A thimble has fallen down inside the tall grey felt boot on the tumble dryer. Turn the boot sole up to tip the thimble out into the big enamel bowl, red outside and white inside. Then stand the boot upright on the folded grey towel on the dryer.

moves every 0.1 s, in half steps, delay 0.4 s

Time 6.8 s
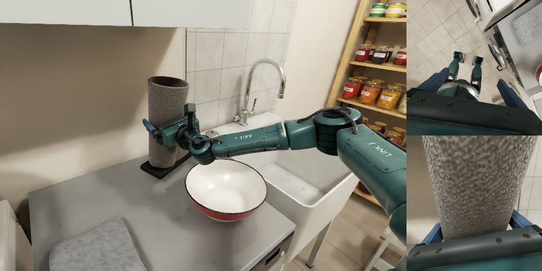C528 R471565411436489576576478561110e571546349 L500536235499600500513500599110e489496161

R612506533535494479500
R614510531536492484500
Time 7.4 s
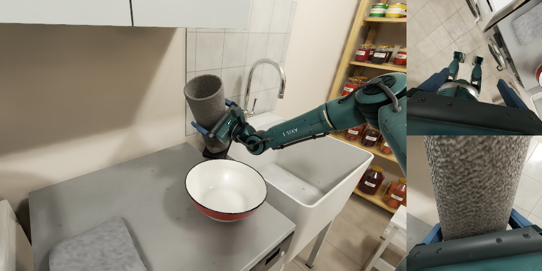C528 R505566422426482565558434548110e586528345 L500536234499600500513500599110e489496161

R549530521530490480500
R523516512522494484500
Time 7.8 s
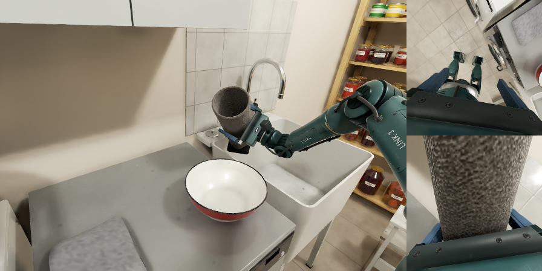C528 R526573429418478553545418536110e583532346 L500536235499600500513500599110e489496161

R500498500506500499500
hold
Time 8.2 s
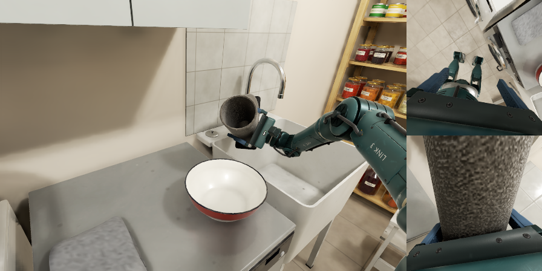C528 R532577432414480547536411528110e579540348 L500536234499600500513500599110e489496161

R492464497500504503500
R482446494498506506500
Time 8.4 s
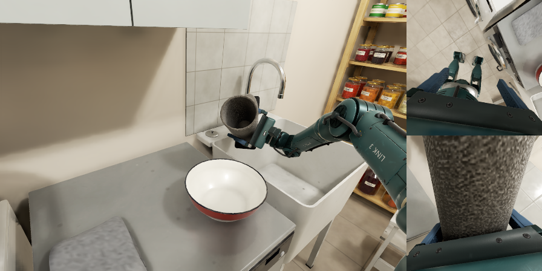C528 R532577432414479547536411528110e579541348 L500536235499600500513500599110e489496161

R467434491494506508500
R449432488490508510500
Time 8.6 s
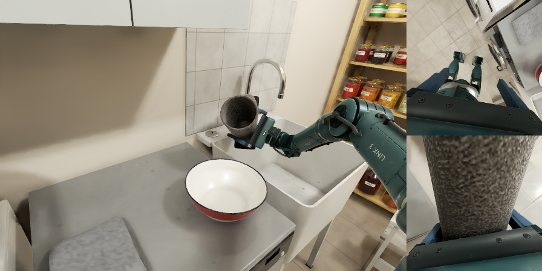C528 R531577432414480547536411528110e579540348 L500536235499600500513500599110e489496161

R433438486486510512500
R422452485484512515500
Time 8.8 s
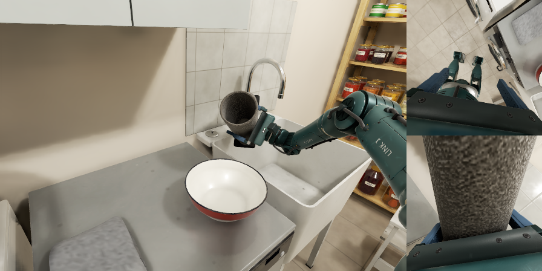C528 R530573432416479549539413529110e581537348 L500536235499600500513500599110e489496161

R419464485484512515500
R419478485483512517500
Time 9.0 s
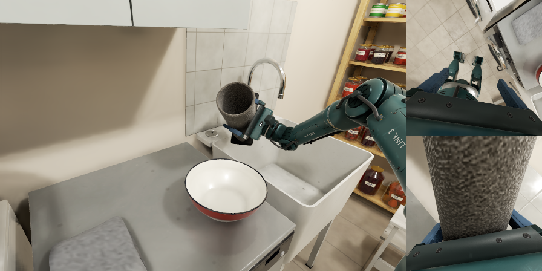C528 R526566431418478553543416532110e583531346 L500536235499600500513500599110e489496161

R419486485483512517500
R417494484480512517500
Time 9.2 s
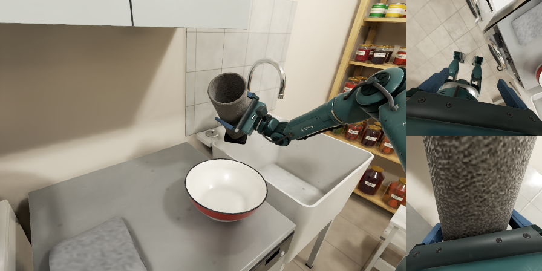C528 R518560429422478558549421536110e586526344 L500536235499600500513500599110e489496161

R417498484480514517500
R417502481481514516500
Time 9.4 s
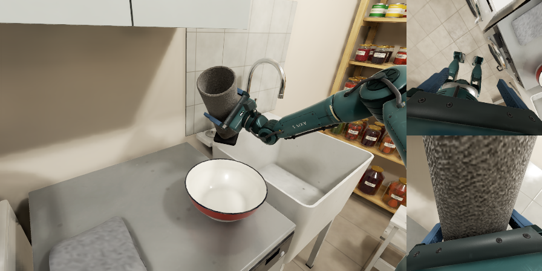C528 R510557428426478564556427540110e587525344 L500536235499600500513500599110e489496161

R417508479481514516500
R418510477481514516500
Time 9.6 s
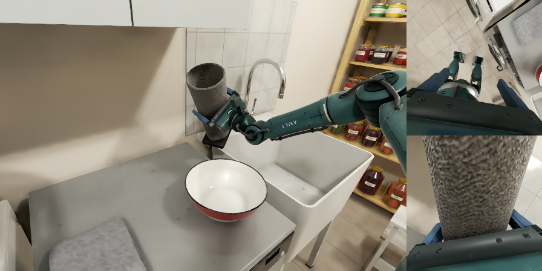C528 R501557426431479569563435543110e586527345 L500536235499600500513500599110e489496161

R418512477481512516500
R416512476481512516500
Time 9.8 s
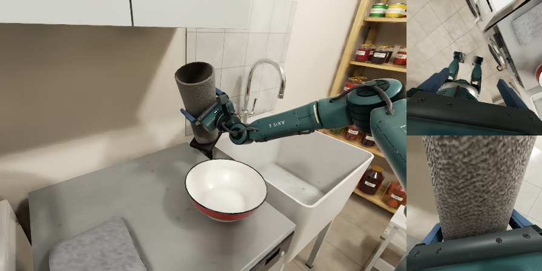C528 R492557425436480574569444545110e583531346 L500536235499600500513500599110e489496161

R414516472482512514500
R412518468486510512500
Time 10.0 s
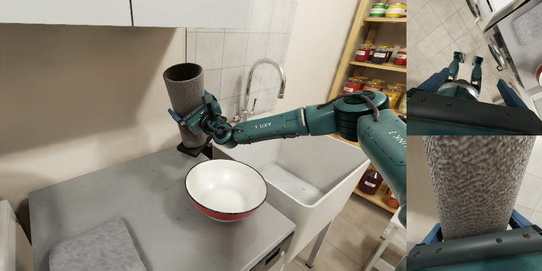C528 R483558422441483579575452545110e579537348 L500536235499600500513500599110e489496161

R413518466487508511500e416552486
R426514468
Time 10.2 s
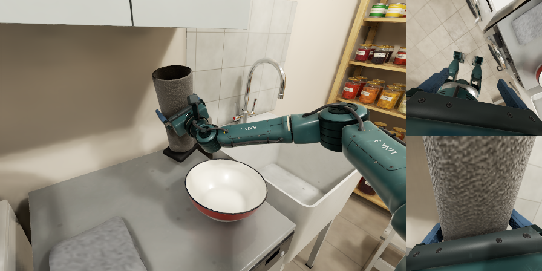C528 R474560420446486583580461545110e573544349 L500536235499600500513500599110e489496161

R440508474499500502500
R460506480
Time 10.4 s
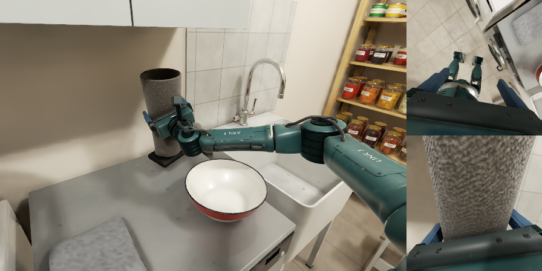C528 R465562417451489586584468544110e565552349 L500536235499600500513500599110e489496161

R473504486
hold
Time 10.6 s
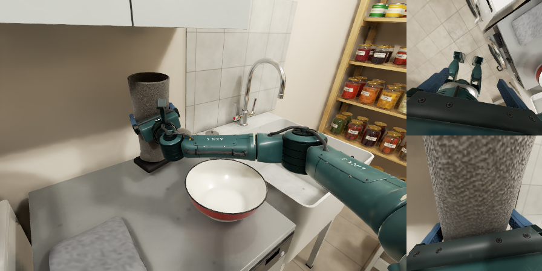C528 R455564414454492588586474543110e555558348 L500536235499600500513500599110e489496161

R497496498
hold
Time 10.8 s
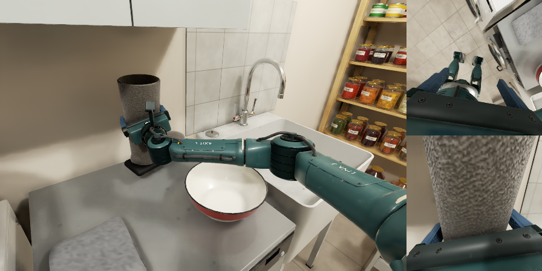C528 R450565412454491588587474543110e549561346 L500536234499600500513500599110e489496161

hold
hold
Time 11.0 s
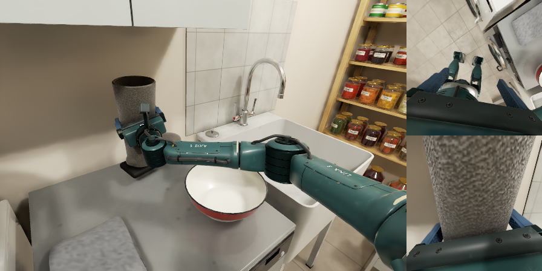C528 R447566411454492588587475543110e546562345 L500536235499600500513500599110e489496161

R501496498
hold
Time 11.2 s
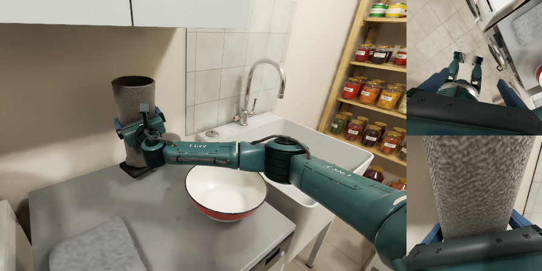C528 R447566411454492588587474543110e546563345 L500536235499600500513500599110e489496161

R502494497
hold
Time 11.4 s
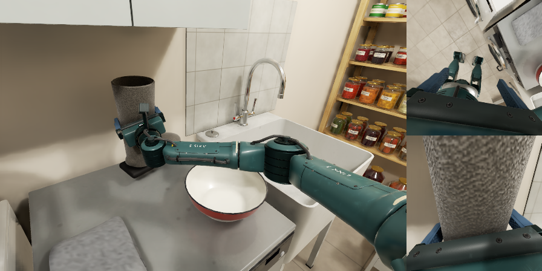C528 R447566411453492588586474543110e545563345 L500536235499600500513500599110e489496161

hold
R502496501
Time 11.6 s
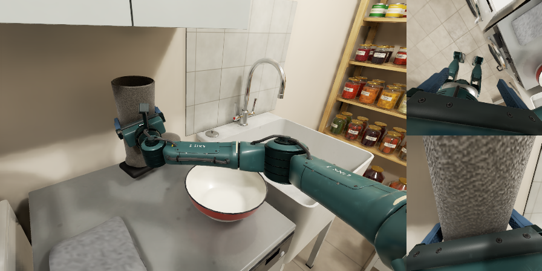C528 R447566411453492588586474543110e546563345 L500536235499600500513500599110e489496161

hold
R501502498
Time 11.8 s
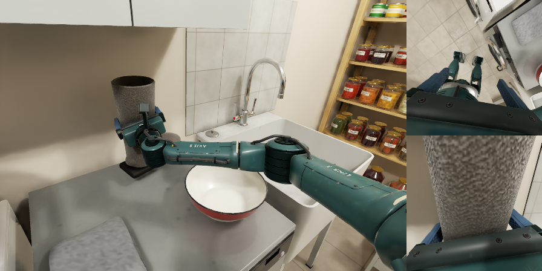C528 R447566410453492588586474543110e546562345 L500536235499600500513500599110e489496161

R501512496501496496500
R501522496499492494500
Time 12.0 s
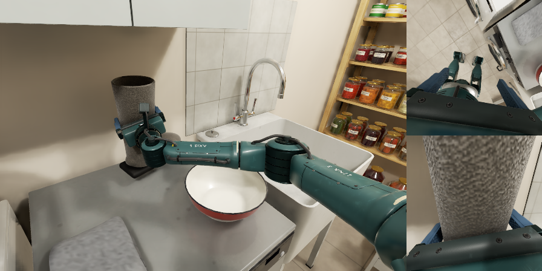C528 R448566410453492588586474543110e546562345 L500536235499600500513500599110e489496161

R501526498496492495500
R500528497496492495500
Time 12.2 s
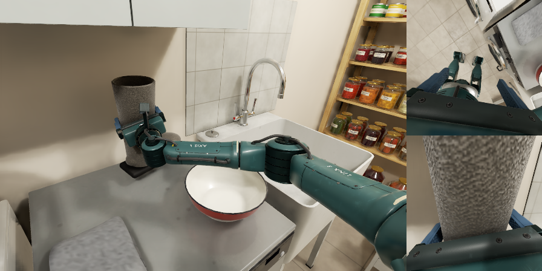C528 R448566411453492588586474543110e546562345 L500536235499600500513500599110e489496161

R501526496499494494500
R501522496501496496500
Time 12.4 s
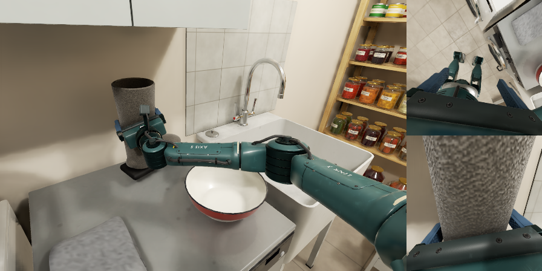C528 R447568410451493587585473545110e546563345 L500536235499600500513500599110e489496161

R501516498
R500510500
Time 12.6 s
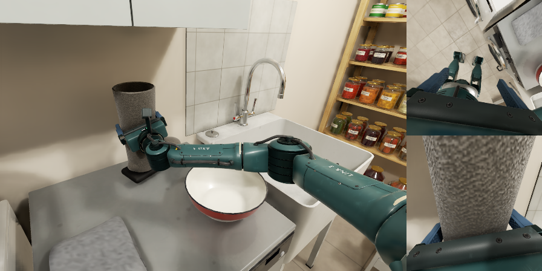C528 R447571410449495586583473548110e548563345 L500536235499600500513500599110e489496161

R500506500
R498506499
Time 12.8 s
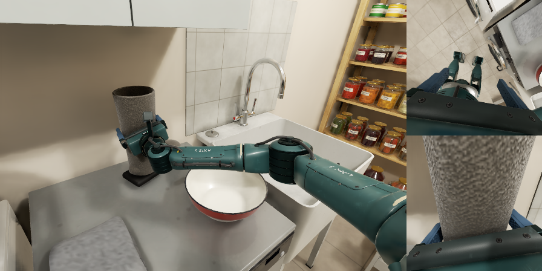C528 R448574409447496585582472550110e548563345 L500536235499600500513500599110e489496161

hold
hold
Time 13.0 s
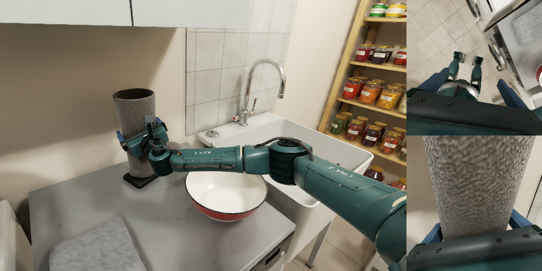C528 R448576410446497584582473551110e548563345 L500536234499600500513500599110e489496161

R497508498501500498510
hold
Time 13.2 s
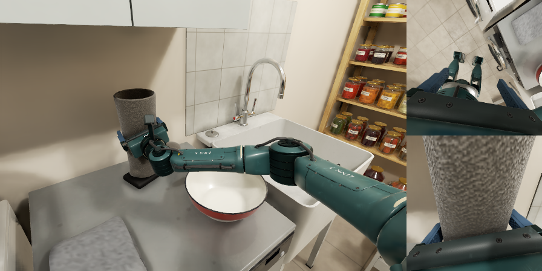C528 R448576410447496584582473551110e548564345 L500536234499600500513500599110e489496161

R500516497496500502500
R501530496489502505500
R501542496481502506500
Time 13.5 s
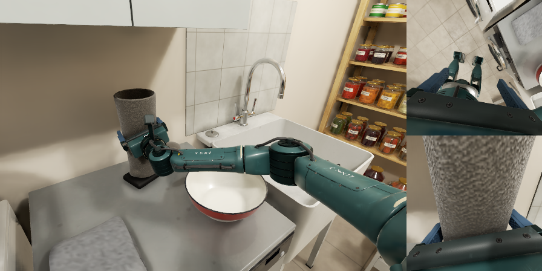C528 R448576410447496584582473551110e548564345 L500536234499600500513500599110e489496161

R498552496477502508500
R502538497479502512500
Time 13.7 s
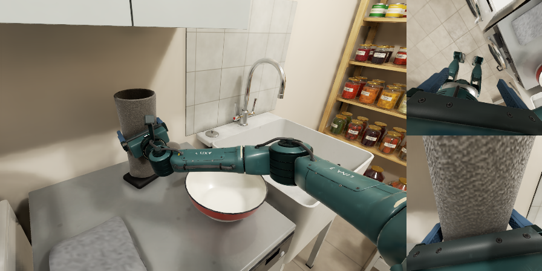C528 R448576410447496585582473551110e548564345 L500536234499600500513500599110e489496161

R506534495479502512500
R506534495480504510500
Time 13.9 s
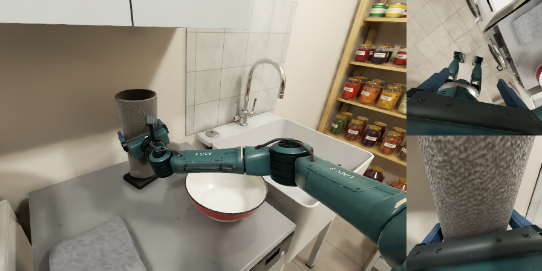C528 R448579409448499585583478551110e549564345 L500536234499600501513500599110e489496161

R504536495480504510500
R502528497484502508500
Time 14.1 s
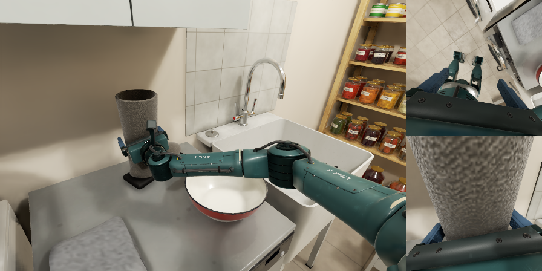C528 R448584409448504585584485552110e548565345 L500536235499600500513500599110e489496161

hold
hold
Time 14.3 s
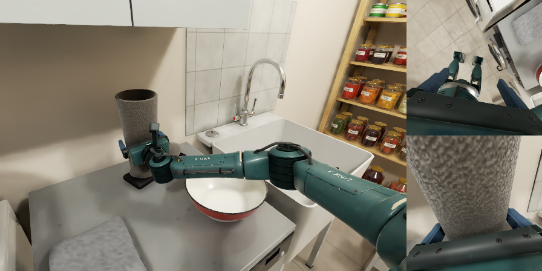C528 R449587408448508585585493552110e548566345 L500536234499600500513500599110e489496161

R500500500
R500500500500500500460
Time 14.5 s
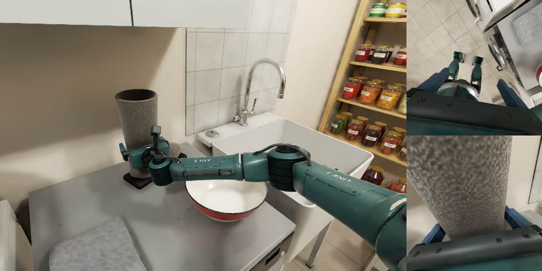C528 R449591408449512585586499551110e548567344 L500536234499600500513500599110e489496161

R500500500500500500460
R500500500500500500460
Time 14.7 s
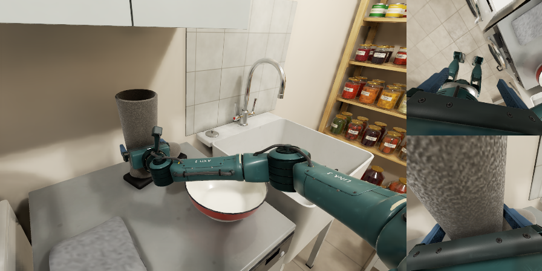C528 R449592408449514585586501551110e548567344 L500536234499600500513500599110e489496161

R500500500500500500460
R500500500500500500490
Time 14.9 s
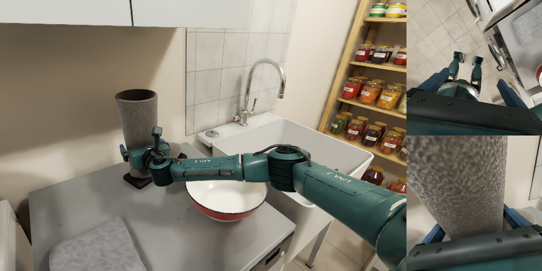C528 R449592408449514585586501551110e548567344 L500536234499600500513500599110e489496161

R500500500500500500490
R500500500500500500490
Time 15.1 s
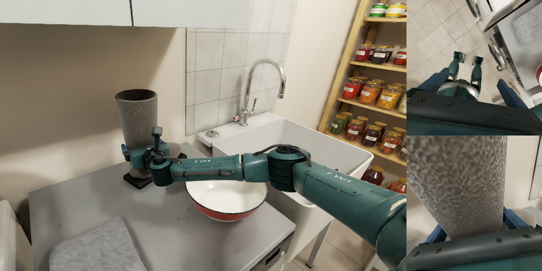C528 R449592408449514585586501551096e548567344 L500536234499600500513500599110e489496161

hold
hold
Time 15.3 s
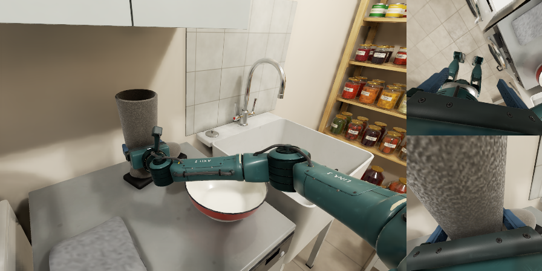C528 R449592408449514585586501551095e548567344 L500536234499600500513500599110e489496161

hold
hold
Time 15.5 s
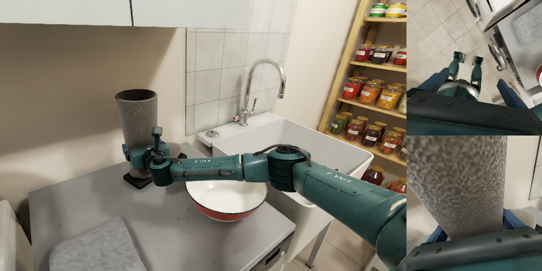C528 R449592408449514585586501551095e548567344 L500536234499600500513500599110e489496161

hold
hold
R499502502
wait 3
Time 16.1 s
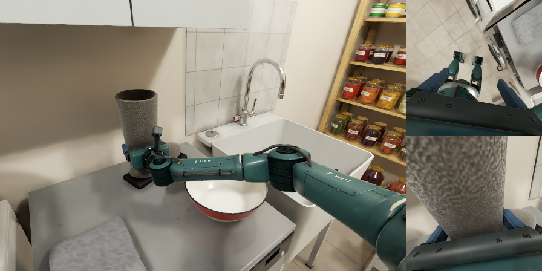C528 R449592408449514585586501551095e548567344 L500536234499600500513500599110e489496161

R503488502502500501500
R509472504503500502500
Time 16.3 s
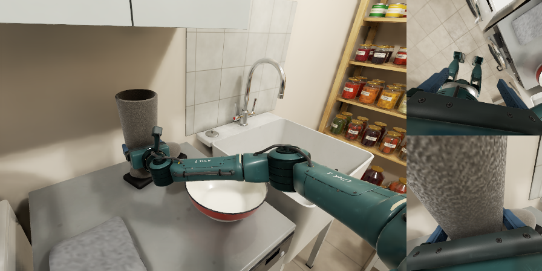C528 R449592408449514585586501551095e548567344 L500536234499600500513500599110e489496161

R522446507509498504500
R532426506516496505500
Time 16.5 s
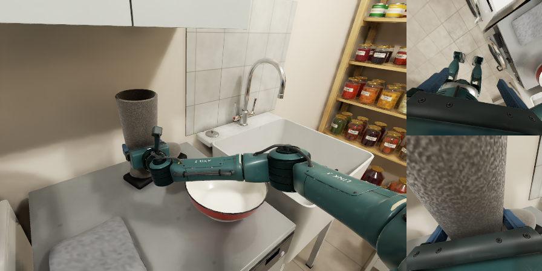C528 R449592408449514585586501551095e548567344 L500536234499600500513500599110e489496161

R542408506522494504500
R547402507526492502500
